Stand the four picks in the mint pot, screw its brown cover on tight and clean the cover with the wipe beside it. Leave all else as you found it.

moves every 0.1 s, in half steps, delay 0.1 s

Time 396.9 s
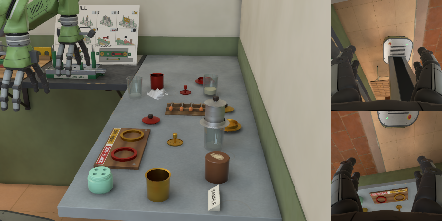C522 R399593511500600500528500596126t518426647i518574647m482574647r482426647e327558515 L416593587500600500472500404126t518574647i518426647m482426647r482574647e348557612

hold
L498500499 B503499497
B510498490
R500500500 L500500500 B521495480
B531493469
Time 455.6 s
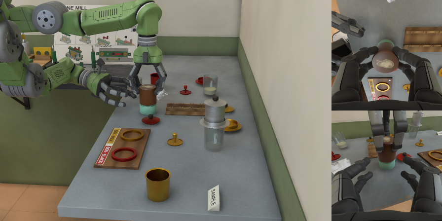C522 R465611565590526466464500407068t519458647i518542647m482541647r482458647e398581512 L483605560500600500594500466027t520519644i518475646m482467645r482527645e407545568

L497520492500620500500e496514498
L494520493500622500500e496512498
L494520493500622500500e495510497
L493518492500620500500e494508499
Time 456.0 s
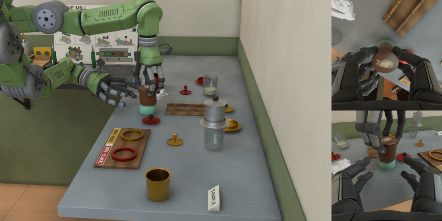C522 R465611565590526466464500407068t519458647i518542647m482541647r482458647e398581512 L484605558501600500534500406027t520519644i518475646m482467645r482527645e407546567

L492512494500620500500e494506499
L491508496499602502500t499484493i500529489m500528492r500469489e494508499
L493506497499558502500t500497499i500506499m500505499r500494499e496506500
Lt500501500i500499500m500499500r500500501
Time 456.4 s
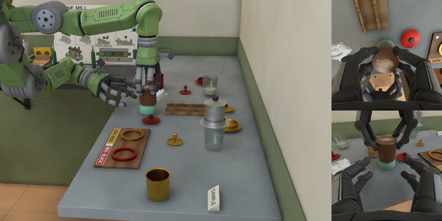C522 R466611565590526466464500407068t519458647i518542647m482541647r482458647e398581512 L483605558500600500468500405029t520520644i518474646m482466645r482528646e407546567

Lt500501500m500499500r500501500
Lt500501500i500499500m500499500r500501500
Lt500502500i500499500m500499500r500501500
Lt499511501i500493500m500493501r500507500
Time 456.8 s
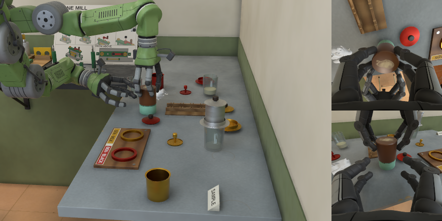C522 R465611565590526466464500407068t519458647i518542647m482541647r482458647e398581512 L483605558500600500467500406034t520522645i518471646m482464645r482531646e406546567

Lt499516501i500490500m500490501r500510500
Lt499513501m500494501r500507500
Lt499506501i500496501m500499501r500501501
L498498499500482500500m500503501
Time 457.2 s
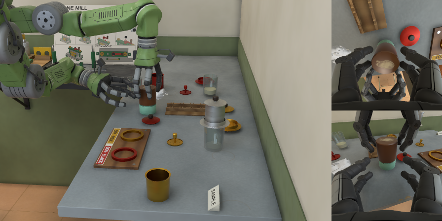C522 R465611565590526466464500407068t519458647i518542647m482541647r482458647e398581512 L483605558500600499467499406059t519537646i518462646m482456646r482538646e406546567

L497496501500438500500i500501500m500504500
L496494500500398500500i500501500m500505500r500499500
L495494502502382501500m500505500
L495496502502378501500m500503500
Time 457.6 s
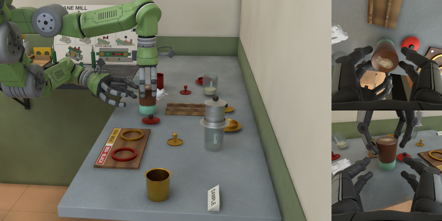C522 R465611565590526466464500407068t519458647i518542647m482541647r482458647e398581512 L482605558500600499528500404058t518537647i518463647m482461647r482537647e406549567

L497494501500378500500
L497494501500378500500
L497494501500380500500
L496496500500380500500
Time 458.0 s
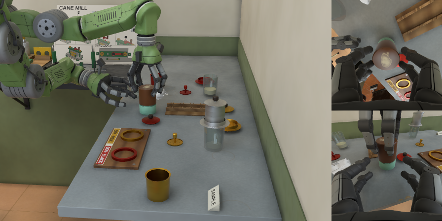C522 R465611565590526466464500407068t519458647i518542647m482541647r482458647e398581512 L482604559500600499592500462058t518537647i518463647m482463647r482537647e406554567

L497496501502378501500
L498498499501378503500
L499498497500380500500
L498500499500380500500
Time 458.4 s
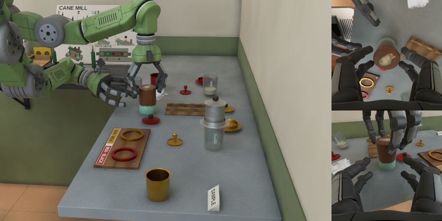C522 R465611565590526466464500407068t519458647i518542647m482541647r482458647e398581512 L482603559500600500582500557058t518537647i518463647m482463647r482537647e407558567

L498500499500380500500
R499500497 L498498499500380500500
R505502494 L499498497500378500500e508512502
R513504491e504500495 L499498497500378500500
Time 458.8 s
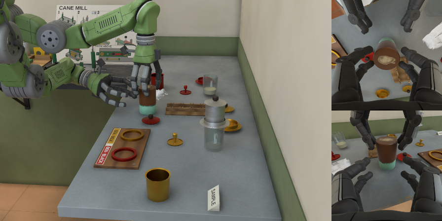C522 R466612565590526466464500407068t519458647i518542647m482541647r482458647e398581511 L482603559500600500519500598058t518537647i518463647m482463647r482537647e408562567

R525506485e508498493 L498500499499378502500
R534510483 L498500499499380502500e506508501
R539512483 L498500499500380500500
R536510484 L498500499500378500500t500496500i500505500m500505500r500495500e502504501
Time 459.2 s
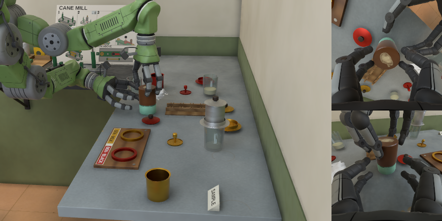C522 R473614562590526465464500407068t519458647i518542647m482541647r482458647e400582510 L482603559500600500436500577058t518537647i518463647m482463647r482537647e409564567

R529508485 L498498499500378500500t500495500e502498501
R525508490 L498498499500380500500t500495500i500505500m500505500r500495500e502496501
R522508491 L496500498500380500500t500495500i500505500m500505500r500495500e502498501
R518504491t500503500i500497500m500497500r500503500 L498498499500398500500t500495500i500505500m500505500r500494500
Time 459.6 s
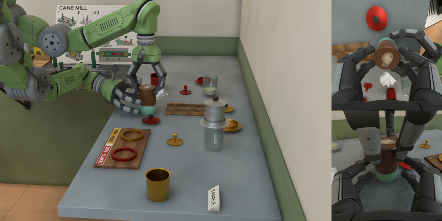C522 R479616560590526465464500407068t519458647i518542647m482541647r482458647e402582509 L482603559500600500400500499047t518532647i518468647m482468647r482531647e409564567

R512502493t500505499i500493499m500493499r500507499 L498498499500442500500t500495500i500505500m500505500r500498500
R507502494t500501500i500499500m500499500r500501500 L498500499500498500500i500506499m500506499r500494499
Rt500501500i500499500m500500499r500501500 L498508499500558500500t500483495i500525492m500525492r500475492
Rm500501500r500499500 L498514499500596500500t500471488i500541481m500540481r500458480
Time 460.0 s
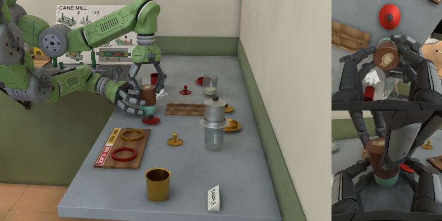C522 R481616558590526466464500407062t519461647i518539647m482538647r482462647e402582508 L482604559500600499400500492042t519529647i518471647m482471646r482529647e409564567

Re500502500 L496516498500612500500t500466485i500547476m500546476r500453475e493488501
Re500504500 L496518498500616500500t499468485e491486500
L496518498500616500500t499469486r500455477
L496516498502616501500
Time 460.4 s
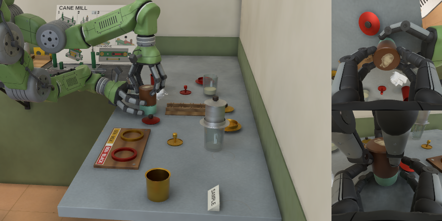C522 R481616559590525466464500407061t519461647i518539647m482538647r482461646e402583508 L482604559501600499426501567038t519527645i518472646m482472645r482527645e408560567

L496516498502616501500
L496516498502616501500
L496516498502614501500
L496516498499614502500
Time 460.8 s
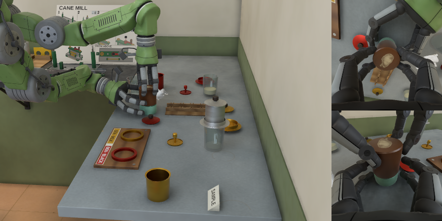C522 R481616559590526466464500407061t519461647i518539647m482538647r482461646e402583508 L482604559501600500499500600039t519527645i518472646m482472645r482527645e407557567

L496516498499616502500
Rt500504500i500496500m500496500r500504500e500502500 L496516498500616500500e491484500
Rt500505500i500495500m500495500r500505500e500504500 L495516497502616501500e491482500
Rt500505500i500495500m500495500r500505500e500504500 L494516499502614501500e493486501
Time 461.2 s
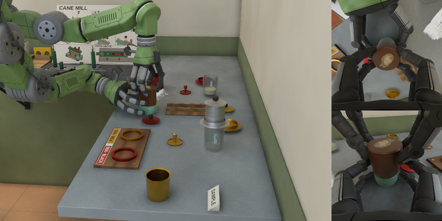C522 R481616559590526466464500407056t519463647i518536647m482535647r482463646e402583508 L482605559500600500574500568038t519527645i518472646m482472645r482527645e406553567

Rt500499500i500495500m500495500r500499500e500504500 L496516500500614500500e493490501
Rt500503499i500496499r500504499 L496516500500598500500
Rt500512497i500486497m500486497r500516497 L496516500500556500500
Rt500520495i500477493m500477493r500528493e502490505 L496516500500520500500
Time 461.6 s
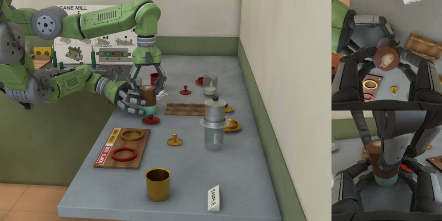C522 R481616558590526466464500407051t519464647i518532646m482532647r482464646e402583508 L482605558500600500599500510038t519527645i518472646m482472645r482527645e406550567

Rt500523494i500474492m500473491r500532491
Rr500530492
Rt500521495
L496518500502510501500
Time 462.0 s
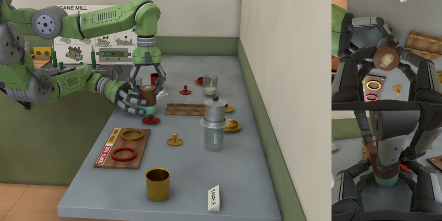C522 R481616559590526465464500407049t519466646i518531646m482531646r482465646e403583509 L482605558500600500600500509038t520526645i518472646m482472645r482527645e406550567

L496520500502534501500
L496522500500554500500
L496524500499564502500
L496524500499566502500
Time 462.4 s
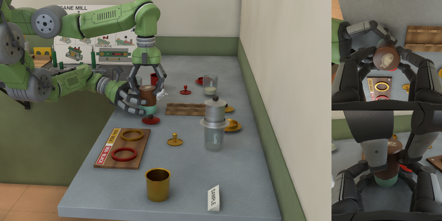C522 R481616558590526464463501407049t519465647i518531645m482531646r482465646e403582509 L482605558500600500598500479038t521526645i518472645m482473645r482526645e406549567

L497524501500568500500
L496526503500568500500
L497526501501568503500
L497526501501568503500
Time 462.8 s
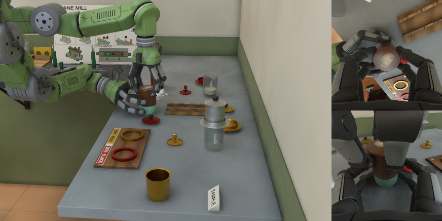C522 R481616558590526464463501407049t519465647i518530645m482530646r482464646e403582509 L482605558500600500575500434038t521526645i518472646m482473645r482526645e406547567

Rt499522493i500476494m500475493 L497526501500570500500
Rm500476493r500531490 L497526501500570500500
L497526501499570502500
Ri500478495m500478495 L497526501501566503500
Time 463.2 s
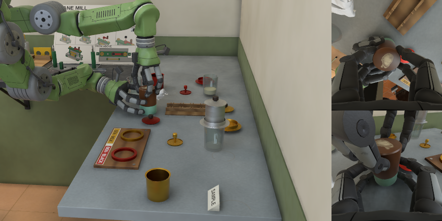C522 R481616558589527463461500408050t519464647i518530645m482529644r482464647e403582510 L482605558501600499545499411037t522525645i518472645m482474645r482527645e405546567

L496526503501550503500i500545477m500543479
Ri500476494m500480496r500529491 L495528502501538503500
L494528504501532503500
L492528503501530503500
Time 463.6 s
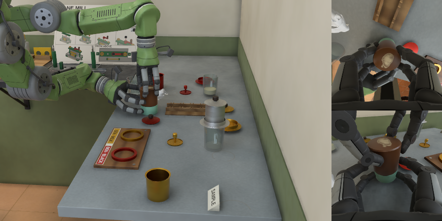C522 R480616559589526463462501408050t519464647i518531645m482527644r482468645e403582510 L483605558502600499522499403037t522526645i518472645m482474644r482527645e406545567

Rt500524493r500525493 L491530505500530504500
L491530505502526505500
Rt500523494m500483497 L491530505503518504500
hold
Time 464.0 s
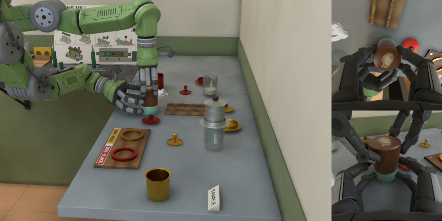C522 R479616559589526463462501408050t519464647i518531645m482526644r482469645e403582510 L483605558502600499511499401037t522526645i518472645m482475644r482527645e406544567

hold
R505500498500496500500t500514497i500485498m500490499r500515497 L495518502501504503500e497512501
R499500497500498500500t500502500i500497500m500498500r500503500e498498495 L497508501499500502500t498477491i500535485m500533486r500465485e497518501
Rt500499500i500501500m500501500r500499500 L497506501500502500500t499492498i500513497m500512497r500487497
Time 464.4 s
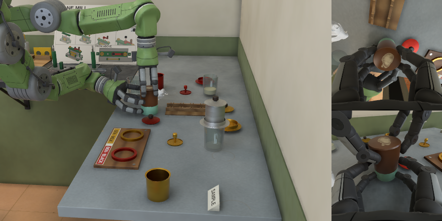C522 R479616559589527462461501408051t519464647i518531645m482526644r482469646e403582511 L483605558502600499513499401037t522526645i518472645m482474645r482527645e406546567

Rt500499500i500501500m500502500r500498500 Lt500501500i500500501m500500501r500500501
R500498496t500499500i500502500m500502500r500498500 Li500499500m500499500r500501500
Rt500498500i500502500m500503500r500498500 Lt500501500i500498500m500499500
R499500497t500496500i500506501m500509501r500494500 Lt500501500i500498500m500498500r500501500
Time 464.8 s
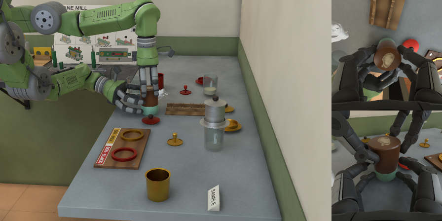C522 R479616559589527464462501407056t519461647i518533645m482529644r482466646e402582509 L483605558502600499511499401043t522529645i518470646m482472645r482530646e405546567

Rt499496499i500506501m500510501r500493500 Lt499505500i500495500m500494500r500505500
Rt499499500m500508502r500495501 Lt498512501i500488500m500487501r500512500
Rt500502500i500503501r500498501 L496500498500500500500t497513501i500490500
Rt500502500m500502501 Lt497507501r500506501
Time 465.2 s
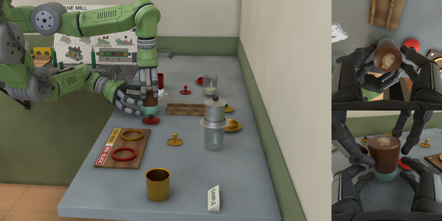C522 R479616559589526464463500407064t518459647i518539646m482539646r482459646e402582509 L483606558502600499511499401063t521540646i518461646m482462646r482540646e405547567

L499498497t498501500
Rm500501500
L498498499i500500501
L498488499
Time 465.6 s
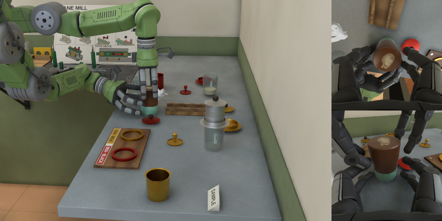C522 R479616559589526464463501407064t518460647i518540647m482540646r482460647e402582509 L483606558502600499511499401066t519541646i518459646m482459646r482541647e405547567

L499476502
L499462511e505494504
L502456528e508492511
L507462561500496500500
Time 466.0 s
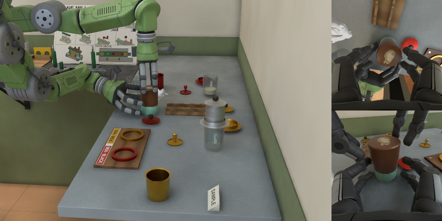C522 R479617558589526464463500407064t518460647i518540647m482540646r482460647e402583509 L483599561502600499511499401066t519541646i518459647m482459646r482541647e406545568

L511476594500492500500
L514494617501482503500
L515506624501474503500
L514524612502470501500
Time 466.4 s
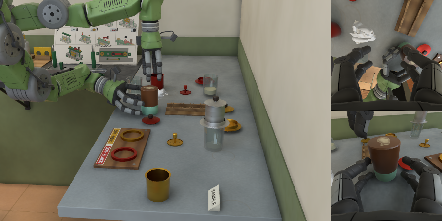C522 R479616559589526464463500407064t518460647i518540647m482540646r482460647e402582509 L487597587501600499526499403066t519541646i518459647m482459646r482541647e409543577

L510544591502468501500t500497501i500503500m500503501r500497500
L506548558502474501500t500495501i500505500m500505501r500495500
L503540530502484501500t500499500i500501499m500501500r500499499
L499524511503492499500t500491498i500513498m500513498r500487498
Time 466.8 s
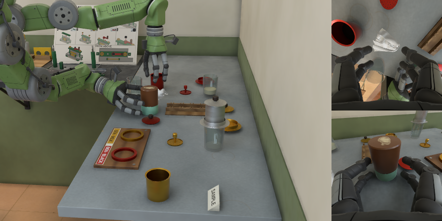C522 R479616559589526464463500407064t518460647i518540647m482540646r482460647e402582509 L488607598499600499541499409059t519538647i518462646m482462647r482538647e413546582

Lt500498500i500502500m500502500r500498500
Lt500492499i500510499m500510499r500489499
Lt500503501i500496501m500496501r500504501
hold
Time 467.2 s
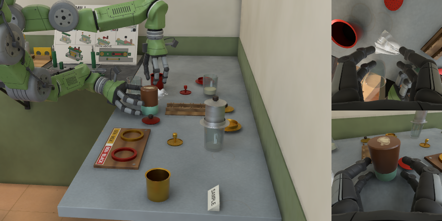C522 R479616559589526464463501407064t518460647i518540647m482540646r482460647e402582509 L488607598500600500541500409046t519532646i518469646m482469646r482530646e412547582

hold
L499500497
R500498500
L499498497
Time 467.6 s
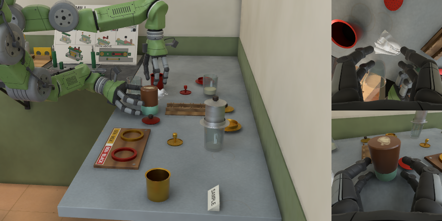C522 R479616559589526464463500407064t518460647i518540647m482540646r482460647e402582509 L488607598500600500541500409055t519536647i518464647m482464647r482536647e412547582

L499498497
R499500497
hold
L501504498
L501514498
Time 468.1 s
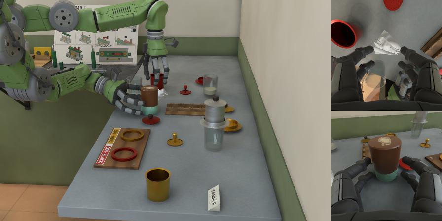C522 R480616559589526464463500407064t518460647i518540647m482540646r482460647e402582509 L488608598500600500541500409055t519536647i518464647m482464647r482536647e413547582

L501528498
L504540497
L502544496t500494500i500506500m500506500r500494500
L499540497t500488500i500511500m500511500r500488500
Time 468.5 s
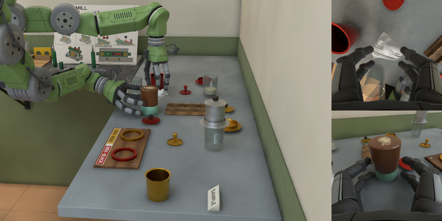C522 R480616559589526464463500407064t518460647i518540647m482540646r482460647e402582509 L489616598500600500541500409053t519535647i518465647m482465647r482535647e414550582

L498532499t500487500i500512500m500512500r500488500
L498522499t500498499i500502499m500502499r500497499
L498512499t500486495i500521493m500521493r500479493
L499504497t500473489i500537483m500537483r500463483
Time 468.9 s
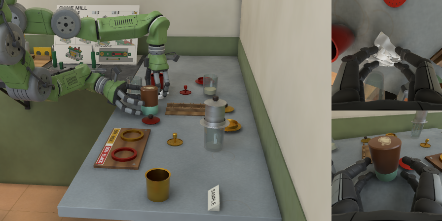C522 R480616559589526464463501407064t518460647i518540647m482540646r482460647e402582509 L489621598500600500541500409028t519523646i518478645m482478645r482522645e414553582

Lt500467484i500544475m500544475r500457475
Lt500477488i500530482m500531482r500470481
Lt500478489i500529483r500469482
Lt500478488i500529482r500469481
Lt500477487i500531480m500532479r500467479
Lt500476486m500533478r500467478
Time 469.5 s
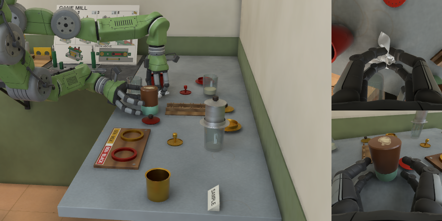C522 R480616559589526464463501407064t518460647i518540647m482540646r482460647e402582509 L489621598500600500541500409000t519509643i518494641m482493642r482508642e414553582

hold
R499498497 L498492499i500532479
R502498496 L498484499
R506498496 L498466495t500475485r500466477
R511498496 L497442488i500532478m500534477
R511498496498498499500t500505500i500495500m500495500r500505500 L495416478
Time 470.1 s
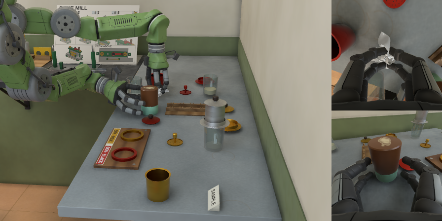C522 R481616559589526464462500407064t518460647i518540647m482540646r482460647e403582509 L489616598500600500541500409000t519509643i518494642m482492642r482507642e413550582

R509498495 L494398466
R504500495t500505500i500495500m500495500r500505500 L492388456
Rt500505500i500495500m500495500r500505500 L492388447i500533478
Rt500506499i500492499m500492499r500508499 L489404433
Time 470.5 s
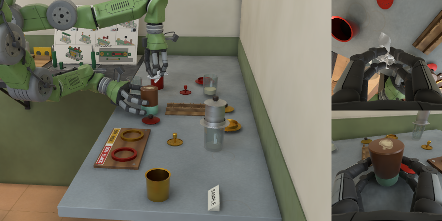C522 R483616558590526464463500407055t518465647i518536647m482535646r482464647e403582509 L488595591501600500541500409000t519509643i518494642m482493642r482508642e412541579

Rt500513497i500481496m500482496r500519496 L487434414
Rt500520495i500471492m500472492r500528492 L483470399e494494462
Rt500518495i500473492m500474493r500526492e500498500 L483504390e493516459
Rt500516496i500476494m500477494r500523494 L484528398e491524463
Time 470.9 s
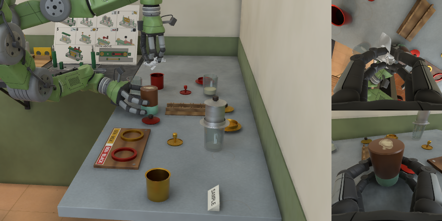C522 R483616558590526464463500407050t518467647i518533646m482533646r482467646e403583509 L485584572501600500541500409000t519509644i518494642m482493642r482508642e409539571

Rt500514497i500480495m500480496r500521495 L486542421e491522472
Rt500513497i500481496m500482496r500519496e500496500 L489548453e494528484
Rt500512497i500483496m500483496r500517496 L494544480
Rt500511497 L498534495
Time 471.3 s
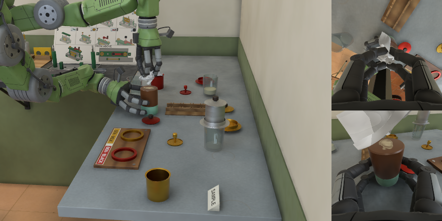C522 R483616558590526465463500407050t518467646i518533646m482533646r482467646e403582509 L483593558500600500541500409000t519509644i518494642m482493642r482508642e408545567

Ri500484497m500484497r500516497 L498524499
R498498499i500483496r500517496 L498512499
Rt500513497i500482495m500482496r500519495 L498506499
Ri500481495m500481495
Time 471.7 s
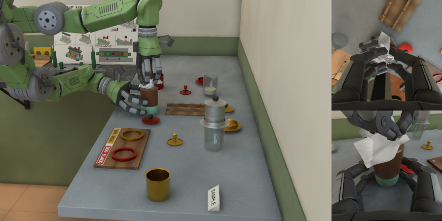C522 R483616558590526464463500407051t518467646i518533646m482533646r482467646e403582509 L483597558500600500541500409000t519509644i518494642m482493642r482508642e407547567

hold
hold
Rt500514497i500480495m500480495r500520495
hold
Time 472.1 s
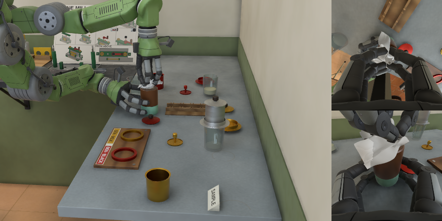C522 R483616558590526464463500407050t518467646i518533646m482533646r482467646e403582509 L483598558500600500541500409000t519509644i518494642m482493642r482508642e408547567

L496498500
hold
hold
hold
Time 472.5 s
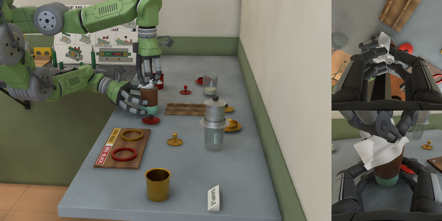C522 R483616558590526464463500407050t518467646i518533646m482533646r482467646e403582509 L483598558500600500541500409000t519509644i518494642m482493642r482508642e407547567

hold
hold
hold
L505500504
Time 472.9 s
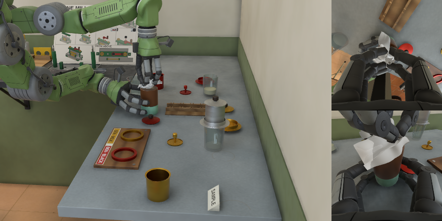C522 R483616558590526464463500407050t518467646i518533646m482533646r482467646e403582509 L483598558500600500541500409000t519509644i518494642m482493642r482508642e407547567

L513502515
R498498499 L505506518
L482506509
L468508492
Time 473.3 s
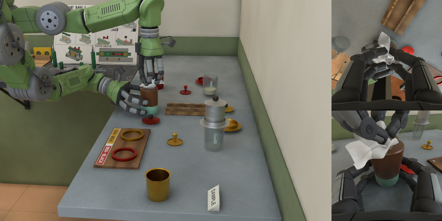C522 R483616558590526465463500407050t518467646i518533646m482533646r482467646e403582509 L484599561500600500541500409000t519509644i518494642m482493642r482508642e407547568

L474506475
L493508468
R498498499 L514508471
L527510484
